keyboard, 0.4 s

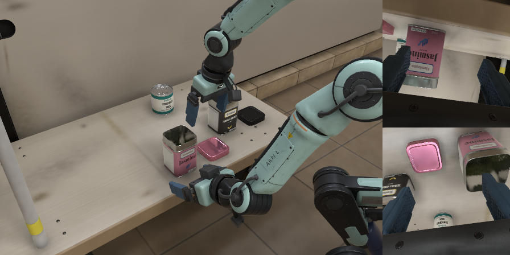R 41 523 773, -13 98 16, -78 0 -62, 94. L 2 631 640, -52 47 71, -81 0 -59, 94. Camera 942, 0 59 81, 100 0 0

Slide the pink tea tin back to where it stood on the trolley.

R> a40 f10 s19 i8 e2 j6
